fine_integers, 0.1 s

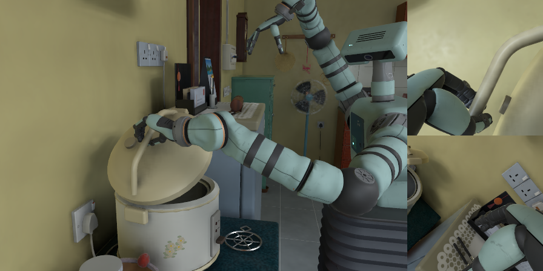R 404 38 573, 0 0 -100, 100 0 0, 81, tips 13 -10 103, 18 89 104, 3 90 105. L 663 427 354, 67 -38 -64, -73 -14 -67, 5, tips 15 -29 103, 18 -48 104, 7 -46 102. Camera 355 1136 527, 22 -95 -21, -97 -22 0
40360,3778,57340,-22206,-22211,43,8060,1259,-1033,10330,1784,8897,10429,338,8961,10529,66266,42658,35375,-18656,18884,-11935,538,1524,-2898,10302,1791,-4760,10391,658,-4632,10229

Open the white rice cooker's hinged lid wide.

40355,3820,57350,-22209,-22211,27,8060,1258,-1031,10331,1784,8896,10429,337,8961,10529,66631,44794,35941,-19744,18316,-13593,0,1124,-3598,10102,1779,-4763,10388,666,-4531,10229
